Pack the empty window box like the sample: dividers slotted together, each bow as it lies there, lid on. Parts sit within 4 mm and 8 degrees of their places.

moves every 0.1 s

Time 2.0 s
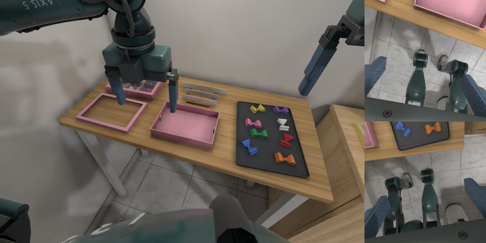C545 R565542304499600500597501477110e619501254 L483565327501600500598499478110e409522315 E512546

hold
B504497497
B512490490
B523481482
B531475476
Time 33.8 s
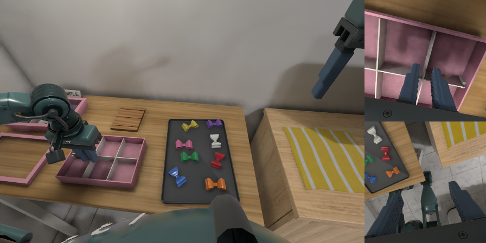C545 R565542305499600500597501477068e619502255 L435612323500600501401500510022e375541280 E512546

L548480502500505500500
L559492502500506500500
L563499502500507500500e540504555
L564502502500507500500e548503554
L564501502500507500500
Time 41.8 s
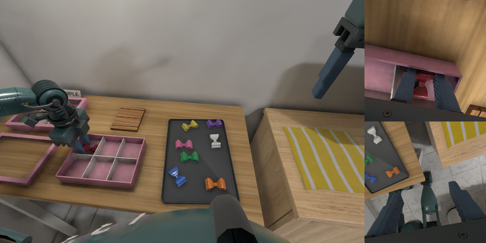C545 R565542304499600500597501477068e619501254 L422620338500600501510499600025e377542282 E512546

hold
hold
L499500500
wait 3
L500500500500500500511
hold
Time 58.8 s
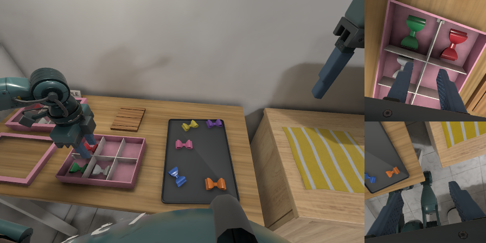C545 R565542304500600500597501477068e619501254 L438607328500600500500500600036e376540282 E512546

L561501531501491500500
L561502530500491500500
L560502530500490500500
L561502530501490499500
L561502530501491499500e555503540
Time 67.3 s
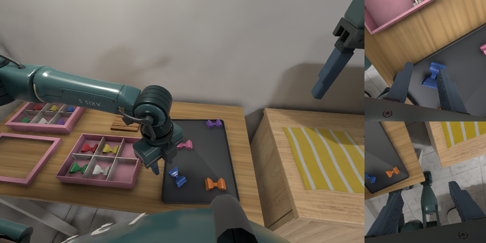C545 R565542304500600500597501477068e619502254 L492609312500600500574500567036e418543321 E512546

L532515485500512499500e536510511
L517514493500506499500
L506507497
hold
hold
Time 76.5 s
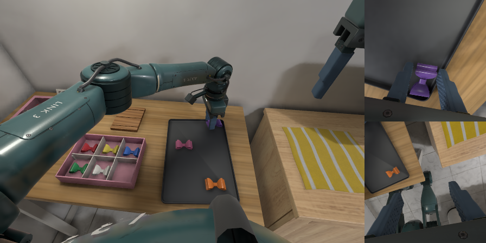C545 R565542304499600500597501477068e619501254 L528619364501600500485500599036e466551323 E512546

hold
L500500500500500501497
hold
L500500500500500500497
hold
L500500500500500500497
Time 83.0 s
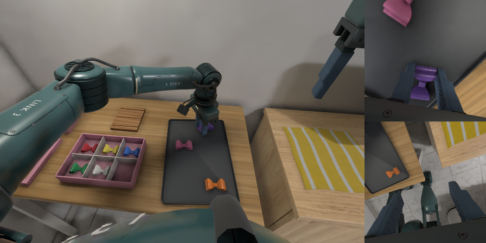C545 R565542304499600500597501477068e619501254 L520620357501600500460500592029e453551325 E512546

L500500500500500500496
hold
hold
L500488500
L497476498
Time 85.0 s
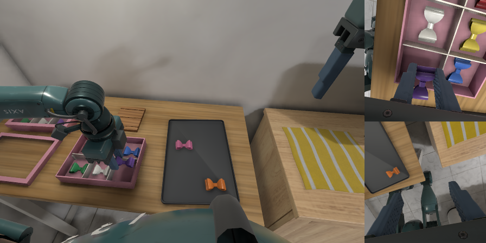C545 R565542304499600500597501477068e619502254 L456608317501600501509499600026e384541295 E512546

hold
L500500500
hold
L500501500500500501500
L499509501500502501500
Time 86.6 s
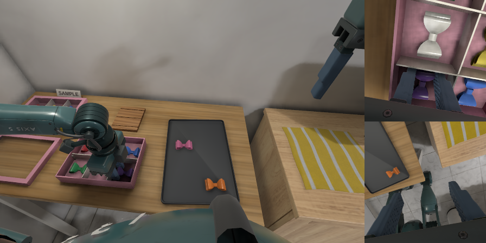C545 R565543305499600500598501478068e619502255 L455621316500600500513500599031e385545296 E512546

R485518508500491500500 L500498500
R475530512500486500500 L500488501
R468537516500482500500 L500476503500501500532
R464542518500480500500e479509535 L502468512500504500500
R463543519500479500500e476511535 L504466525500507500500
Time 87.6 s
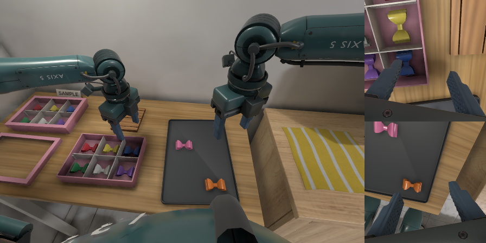C545 R530583323500600499590500545068e597515286 L460605348500600499544500590068e396540308 E512546

R463543519501479500500 L510500560500518500500
R464543519500479500500 L510499559501517500500
R466540518500481501500 L509499555501516500500
R473531514501485501500 L507500543501513500500
R482521510501490500500 L505500529500509500500
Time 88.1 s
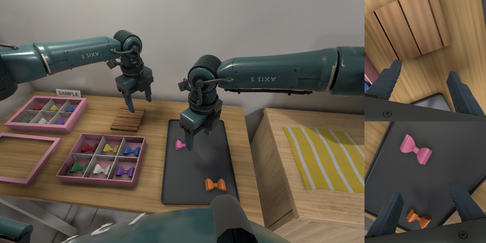C545 R514603332500600500570500571068e579529297 L465604374500600499567500575068e413541319 E512546

R491510505501494500500 L503500516
hold
L499501500501500501500
hold
R500500500 L500500500
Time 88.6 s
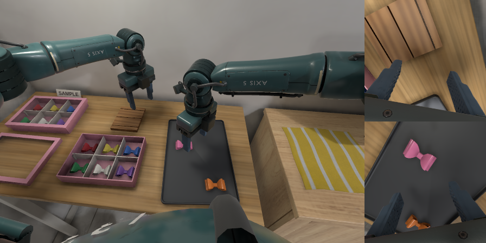C545 R513605333500600500568500573068e576531298 L466604377500600500568501573068e417541321 E512546

hold
B498504506
B495510516
B492517527
B489524536
B487529545
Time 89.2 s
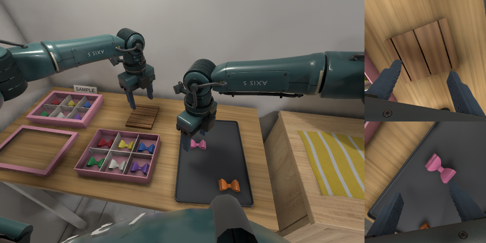C545 R512605333500600500568500573068e576531298 L466604377499600500568501573068e417541321 E512546

B485532550
B483533554
B483534553
B484532550
B486529546
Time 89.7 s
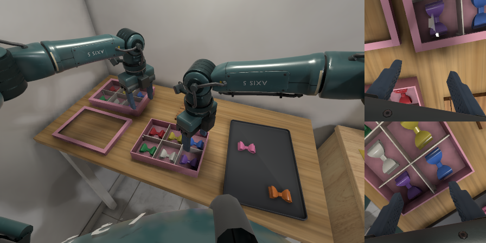C545 R513605333500600500568500573068e576531298 L466604377500600500568500573068e417541321 E512546

B489524539
B492518529
B495511517
B498504509
B504502513
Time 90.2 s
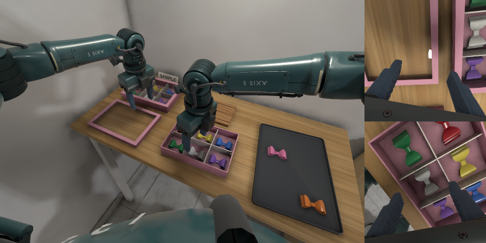C545 R513605333500600500568500573068e576531298 L466604377500600500568500573068e417541321 E512546

B511504527
B518508545
B522511558
B524513564
B523513563
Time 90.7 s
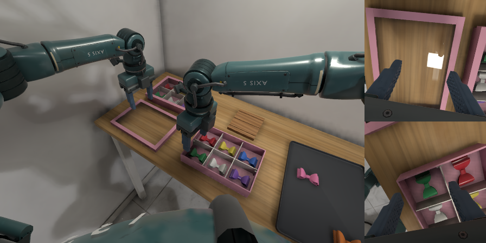C545 R513605333500600500568500573068e576531298 L466604377499600500568501573068e417541321 E512546

B520511555
B514507540
B507503521
hold
hold
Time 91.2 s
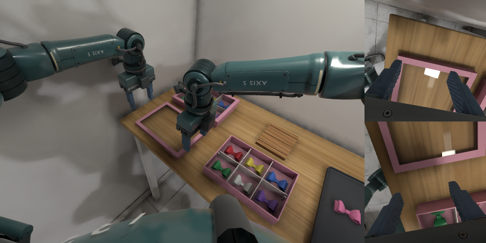C545 R513605333500600500568500573068e576531298 L466604377500600500568500573068e417541321 E512546

hold
hold
hold
E490502
E467507
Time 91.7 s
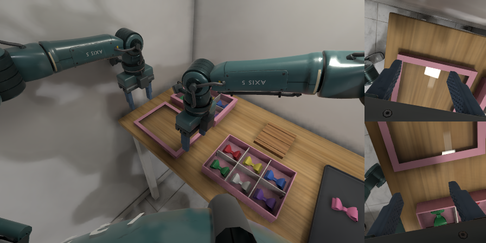C545 R511605333500600500567500575068e575531300 L463604376500600500567501574068e416541319 E511546

E441512
E427515
E438513
hold
hold
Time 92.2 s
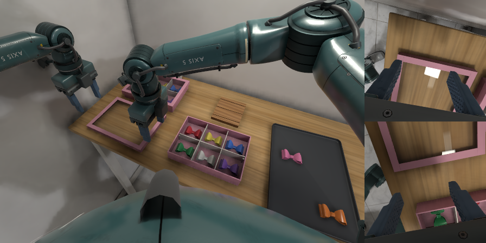C549 R481603332500600500542500591068e552530319 L423603360500600500543501590068e394540292 E495550

hold
hold
hold
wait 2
R501500508500501500500 L501501509
R501500516 L502501517
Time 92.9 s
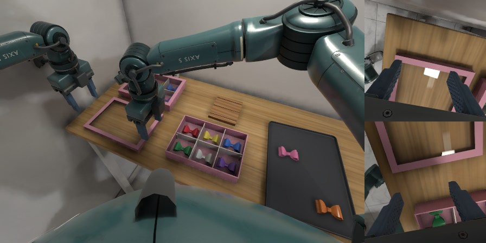C549 R480603334500600500542500591068e551530320 L422603362500600500542500591068e394540292 E494550

R501500519500502500500 L503502521
R501500517 L502502518
R501500510500501500500 L501501511
hold
hold
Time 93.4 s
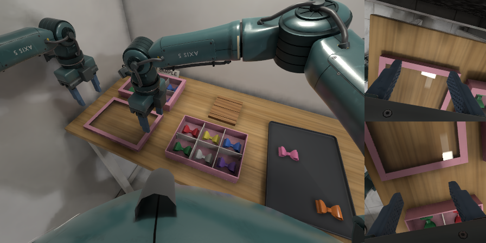C549 R481603340500600500544500590068e550531319 L423604368500600499542501591068e401541297 E494550

R500499500
hold
hold
R500511500 L501510501500501499500
R500522500 L503520501501503499500
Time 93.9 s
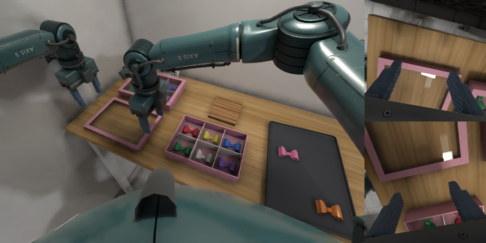C549 R481606340500600500544500590068e550532320 L423606368501600500543500590068e401542297 E494550

R500528500 L503526501
R500526499 L502525501500501500500
R500524499 L501523500
R500520500 L501519500
R498513501 L501512499
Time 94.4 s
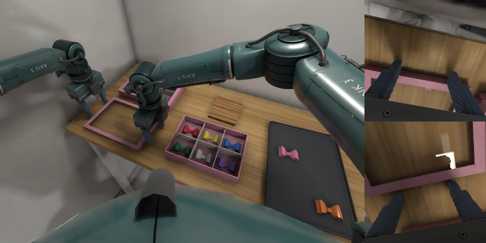C549 R481618340500600500544500590068e549540319 L424618368501600500544500590068e404548297 E494550

R496504502500500500500 L503504498
R496500502 L504500498
R497500501 L503499499
R497500501500500500500
hold
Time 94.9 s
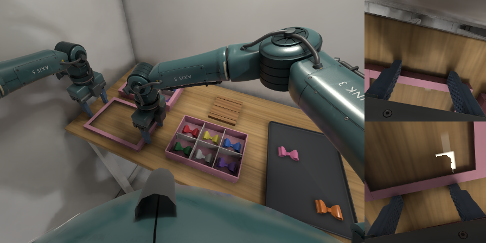C549 R480619341501600500544500590068e547541319 L425618368500600500543500590068e403548297 E494550

hold
L503500499
R499498501 L503498499
R499489501 L503490499
R499479501 L503479499
R499471501 L503472499
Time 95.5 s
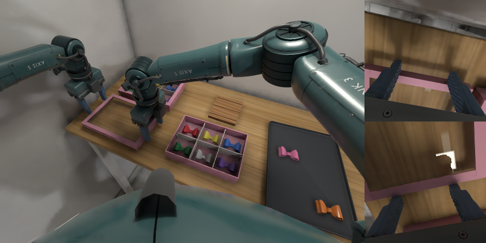C549 R480613340501600500544500590068e547538319 L425613368500600500543500590068e402546297 E494550

R501470500 L505471498
R509475497 L512476495
R518480494 L522481491
R529488490500499501500 L532489486
R536493487e539486499 L539494484500500499500
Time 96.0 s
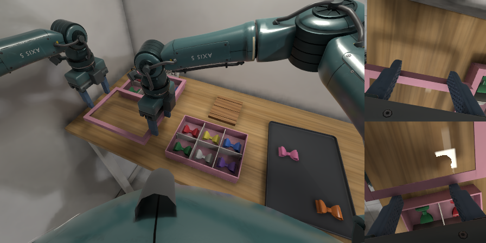C549 R489604337501600500543500590068e557531320 L434603364500600501543500590068e401541296 E494550

R539497485 L543498482
R540498485 L543499481499500499500
R540499485500499500500 L543499481
R540499486 L543499482
R540498485 L543500482e512497507
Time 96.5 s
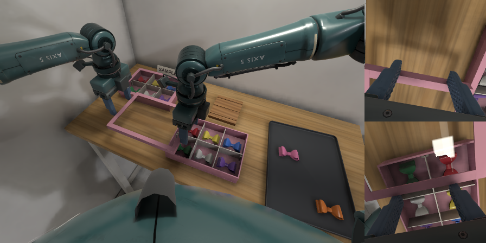C549 R510603328501600500542500591068e578527317 L455603355500600500542500591068e404541298 E494550

R540499485 L543500481500500499500
R540499485500499501500 L543499481
R540499485 L543499481
R540499485e540496478 L544500482
R540499486 L543500482499500499500
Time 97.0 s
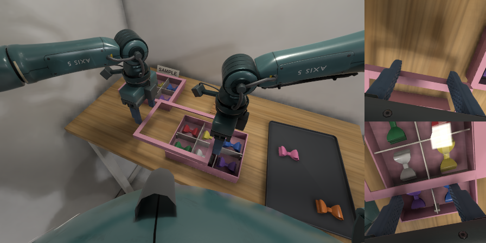C549 R531603320500600499542501591068e599526307 L476603346500600501541499591068e413540303 E494550

R540498486501499500500 L543500481
R540499485 L542500481
R534499487 L537499484
R527499490500500500500 L531499487
R515499495 L518500492
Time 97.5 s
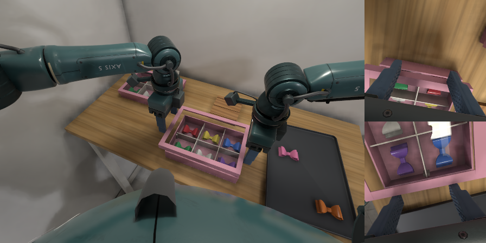C549 R549603313500600499541500591068e616528293 L493603338500600500540500591068e424540307 E494550

L508500495
hold
R499499501
hold
R499501501 L503501499
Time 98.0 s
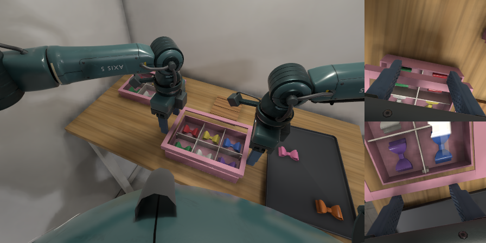C549 R549603313501600499540500592068e617528291 L494603338500600500540500591068e425541307 E494550

R501508504 L505508500500500500500
R503515506 L506516502
R503516505 L506517501
R500514502e498502503 L504515499499501499500
R499512501 L502513498
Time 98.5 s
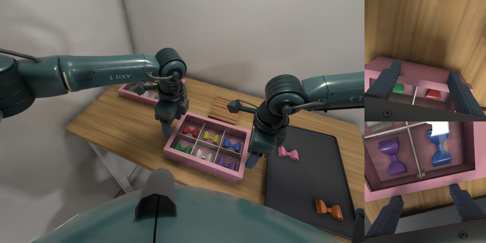C549 R551611314501600499540501591068e617530292 L495610339500600500540500592068e428544307 E494550

R499510501 L502511498
R499507501 L502509498
hold
hold
hold
R498490502 L502491499
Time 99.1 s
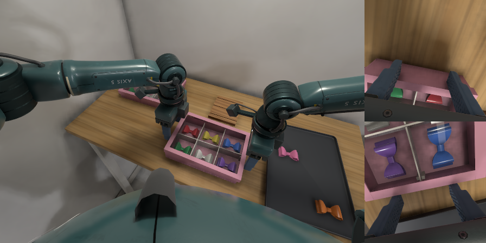C549 R551613314501600499541500591068e617531293 L495613339500600500540500592068e428546307 E494550

R498480502 L502481499
R499475502 L502476499
R499478501 L502479498
R499486501 L502486499
hold
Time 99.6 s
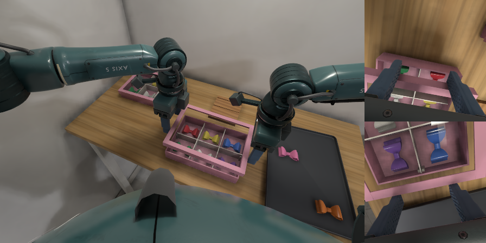C549 R551604314501600499541500591068e618528290 L495603339500600500540500592068e427541307 E494550

hold
hold
R498505501500499500500 L501507497500500499500
R497510500500498500500 L500514496
R497512500 L500518497
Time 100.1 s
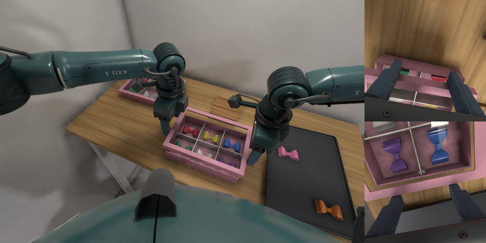C549 R551607314501600499539501592068e617529291 L494607338500600500539500592068e427542307 E494550

R498510501501499501500 L501514498
R499506501 L502508498
R499502500
L502501499
hold
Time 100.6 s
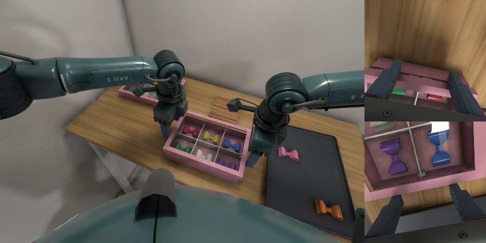C549 R550609314501600500539500592068e617530292 L494610338500600500539499592068e427544307 E494550

R499500501 L502501499
R499504501 L503504499
R499509500 L503509499
R498512500 L503512499
R498512501 L502512499
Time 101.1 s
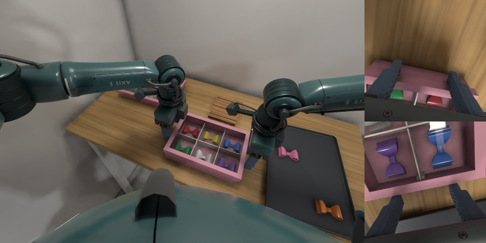C549 R551613314501600499539500592068e617531292 L494614338500600501539499592068e427546307 E494550

R498508501 L502509498
hold
hold
hold
Re498492502
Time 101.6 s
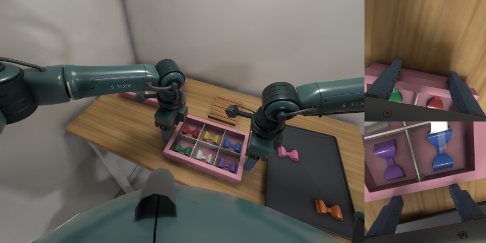C549 R551614314501600500540500592068e616532293 L494616338500600501539500592068e427547307 E494550

Re494481505
Re490476507
Re489475507
Re487474507
Re484473507
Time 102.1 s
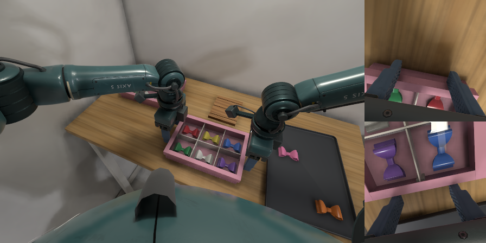C549 R551614314501600500540500592068e611521296 L494616338500600501539500592068e427547307 E494550

R498499500e484473506
R499499500e484477505 L502499499
R502499499e497489499 L499499501
R505499498e507501494 L496499502
R505495498e511505492 L496495502
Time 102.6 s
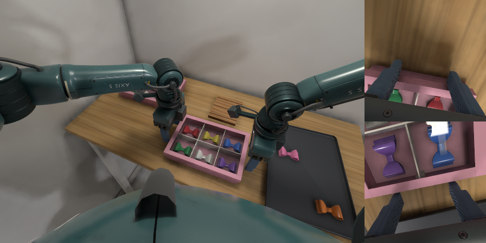C549 R552614313500600500539500592068e608513297 L493615339501600500539500592068e426547307 E494550

R502490499e510503492 L498489501
R502482499e513504488 L498482501
R502477498e506489488 L497477501
R502482499e496478493 L497481501
R501491500e493483498 L498491501
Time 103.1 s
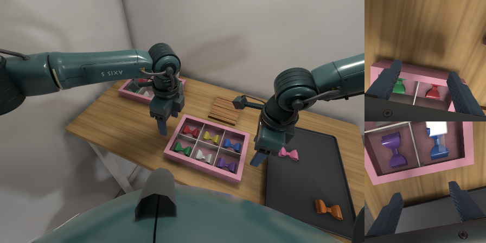C549 R553605313500600500539500592068e611510292 L492606339501600500540499592068e425543307 E494550

hold
hold
hold
hold
R504482499500508500500e514505486 L497482502
R508463498500515500500e526512474 L493464503
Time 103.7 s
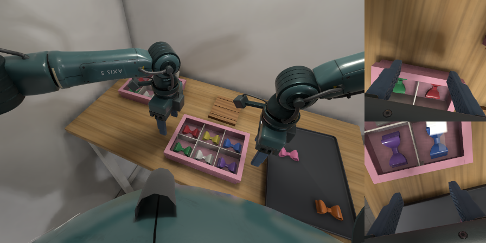C549 R553603313500600500543500590068e613509289 L492604339501600500540500592068e424541306 E494550

R510455497500517500500e528515471 L491455504
R509462497500515500500e520513478 L492461503
R506477499500510499500e512507487 L494476503
R502491500e503503497
R500499500e501501500
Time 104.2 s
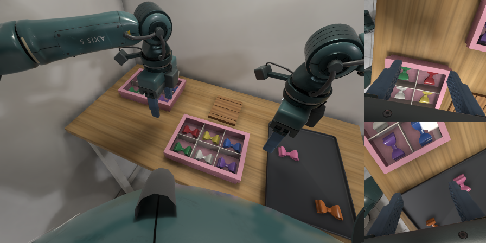C549 R557587311500600500561500580068e622514280 L488588341501600500540499592068e421533306 E494550

hold
hold
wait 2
L501501500
hold
hold
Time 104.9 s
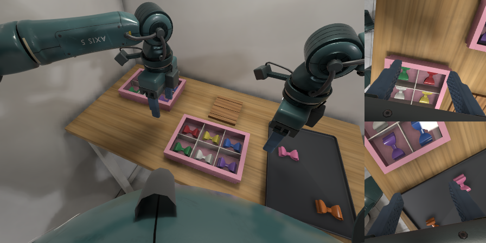C549 R557587311501600500560500580068e622514280 L489588341501600500540499592068e422534306 E494550

hold
hold
hold
hold
hold
